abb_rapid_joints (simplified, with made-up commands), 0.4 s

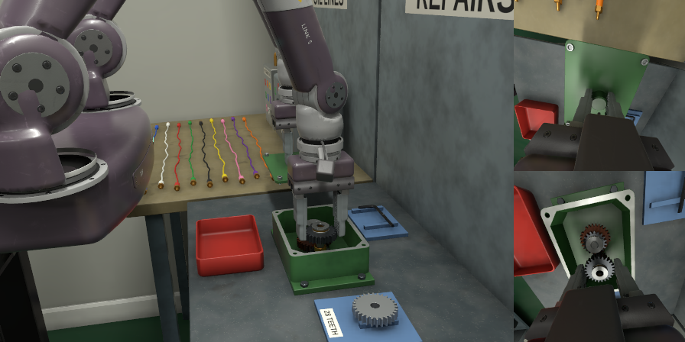R joints -26 33 35 88 0 25 -65, 409 -15 65, -1 0 -100, 100 2 -1, 53. L joints 8 27 32 98 0 24 83, 425 239 100, -1 0 -100, 100 2 -1, 27. Torso joints 788. Base. Camera 239 -709 428, 10 93 -34, 99 -12 -6
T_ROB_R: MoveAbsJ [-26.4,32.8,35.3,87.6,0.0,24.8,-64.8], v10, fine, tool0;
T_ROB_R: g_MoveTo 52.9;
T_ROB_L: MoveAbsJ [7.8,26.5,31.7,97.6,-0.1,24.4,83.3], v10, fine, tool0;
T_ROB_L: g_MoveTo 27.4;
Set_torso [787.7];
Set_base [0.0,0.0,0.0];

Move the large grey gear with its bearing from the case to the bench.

T_ROB_R: MoveAbsJ [-22.3,34.4,30.5,82.5,-0.5,33.0,-68.5], v150, fine, tool0;
T_ROB_R: g_MoveTo 42.8;
T_ROB_L: MoveAbsJ [7.8,26.5,31.6,97.6,-0.1,24.5,83.3], v10, fine, tool0;
T_ROB_L: g_MoveTo 17.5;
Set_base [-0.2,0.0,0.0];
